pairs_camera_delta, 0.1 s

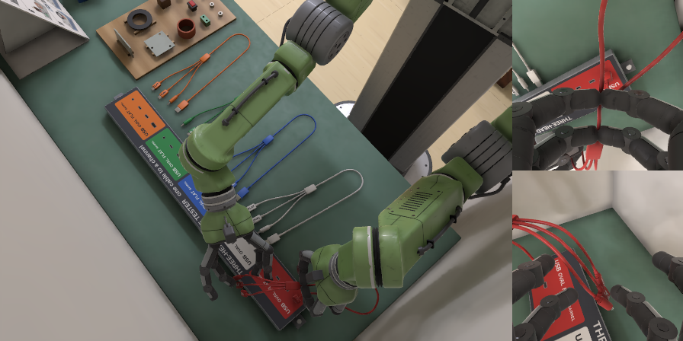R -26 203 855, 24 94 25, -95 27 -12, 88, tips 18 -46 147, 18 58 147, -18 20 150, -18 -28 147. L 101 206 829, -23 37 90, 15 93 -34, 0, tips 19 8 131, 18 -5 131, -18 -6 132, -18 8 132. Base. Camera 980, 6 -36 -93

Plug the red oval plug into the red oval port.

R: position x=+1 y=+4 z=+2 rotation rx=-0.4 ry=-1.8 rz=+0.4 thumb thumb_x=+0 thumb_y=+1 thumb_z=+0 index index_x=+0 index_y=+0 index_z=+0 middle middle_x=+0 middle_y=-1 middle_z=+0 ring ring_x=+0 ring_y=+1 ring_z=+1 | L: position x=+0 y=+0 z=+0 thumb thumb_x=+0 thumb_y=-8 thumb_z=-5 index index_x=+0 index_y=+11 index_z=-7 middle middle_x=+0 middle_y=+12 middle_z=-7 ring ring_x=+0 ring_y=-11 ring_z=-7 | base forward=+0 left=+0 turn_left=+0.0
